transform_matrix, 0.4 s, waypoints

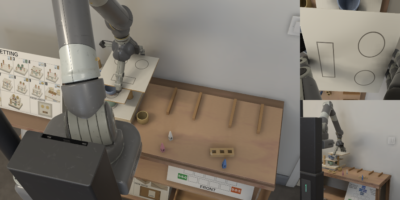R 569 93 222, 0 0 -100, 100 -5 0, 152, tips 0 -112 163, 30 109 165, 0 109 166, -30 109 165. Camera -404 -336 1302, 60 21 -77, 25 -97 -7
matrix: 0.053 0.999 0.001 0.569 0.999 -0.053 -0.005 0.093 -0.005 0.002 -1.000 0.222; gripper: 0.152; thumb: 0.000 -0.112 0.163; index: 0.030 0.109 0.165; middle: 0.000 0.109 0.166; ring: -0.030 0.109 0.165

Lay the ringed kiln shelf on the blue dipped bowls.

matrix: 0.050 0.999 0.001 0.564 0.999 -0.050 -0.003 0.166 -0.003 0.001 -1.000 0.226; thumb: 0.000 -0.090 0.174; index: 0.030 0.097 0.171; middle: 0.000 0.093 0.174; ring: -0.030 0.098 0.170
